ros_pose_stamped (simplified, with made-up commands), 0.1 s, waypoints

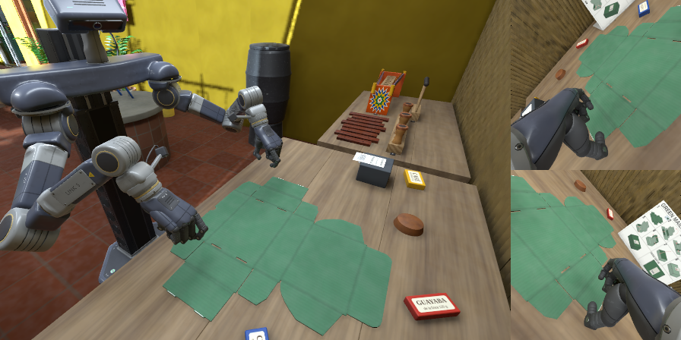R 551 -204 882, -6 -1 -100, 96 26 -6, 30, tips 16 16 107, 16 78 107, 6 43 74, -10 40 66, -21 39 60. L 552 200 882, -6 1 -100, -96 27 6, 30, tips 16 -16 107, 16 -78 108, 6 -43 74, -10 -40 66, -21 -39 60. Base. Camera 910 -468 1334, -43 73 -53, 85 52 1
right_pose: {position: {x: 0.5511, y: -0.2041, z: 0.8816}, orientation: {x: -0.606, y: -0.795, z: 0.024, w: 0.020}}
right_gripper: {position: 0.0298}
right_thumb: {thumb_x: 0.0156, thumb_y: 0.0159, thumb_z: 0.1070}
right_index: {index_x: 0.0159, index_y: 0.0780, index_z: 0.1073}
right_middle: {middle_x: 0.0060, middle_y: 0.0434, middle_z: 0.0741}
right_ring: {ring_x: -0.0097, ring_y: 0.0405, ring_z: 0.0663}
right_little: {little_x: -0.0213, little_y: 0.0393, little_z: 0.0599}
left_pose: {position: {x: 0.5525, y: 0.1998, z: 0.8823}, orientation: {x: 0.604, y: -0.796, z: -0.023, w: 0.023}}
left_gripper: {position: 0.0302}
left_thumb: {thumb_x: 0.0161, thumb_y: -0.0156, thumb_z: 0.1071}
left_index: {index_x: 0.0159, index_y: -0.0783, index_z: 0.1077}
left_middle: {middle_x: 0.0060, middle_y: -0.0432, middle_z: 0.0743}
left_ring: {ring_x: -0.0099, ring_y: -0.0404, ring_z: 0.0664}
left_little: {little_x: -0.0214, little_y: -0.0392, little_z: 0.0598}
base: {forward: 0.0000, left: 0.0000, turn_left: 0.000}

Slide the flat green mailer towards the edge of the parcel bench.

right_pose: {position: {x: 0.6106, y: -0.2143, z: 0.8516}, orientation: {x: -0.608, y: -0.793, z: 0.023, w: 0.019}}
right_gripper: {position: 0.0304}
right_thumb: {thumb_x: 0.0157, thumb_y: 0.0150, thumb_z: 0.1067}
right_index: {index_x: 0.0159, index_y: 0.0780, index_z: 0.1081}
right_middle: {middle_x: 0.0060, middle_y: 0.0433, middle_z: 0.0745}
right_little: {little_x: -0.0211, little_y: 0.0393, little_z: 0.0599}
left_pose: {position: {x: 0.6136, y: 0.2072, z: 0.8533}, orientation: {x: 0.606, y: -0.795, z: -0.022, w: 0.020}}
left_gripper: {position: 0.0303}
left_thumb: {thumb_x: 0.0161, thumb_y: -0.0156, thumb_z: 0.1070}
left_index: {index_x: 0.0160, index_y: -0.0784, index_z: 0.1079}
left_middle: {middle_x: 0.0060, middle_y: -0.0433, middle_z: 0.0743}
left_ring: {ring_x: -0.0101, ring_y: -0.0401, ring_z: 0.0659}
left_little: {little_x: -0.0205, little_y: -0.0393, little_z: 0.0591}
base: {forward: -0.0003, left: 0.0000, turn_left: 0.000}
